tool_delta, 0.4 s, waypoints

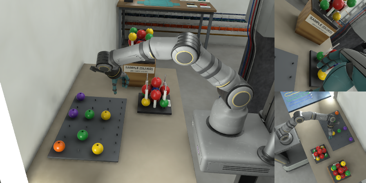R -53 596 981, 1 100 4, 57 -4 82, 53, tips 13 7 104, 18 72 105, 3 72 105. Base. Camera 747, 2 53 85, 100 -4 0

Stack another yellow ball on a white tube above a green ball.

R529427573505498497499t500500500i500500500m500500500 B500500500
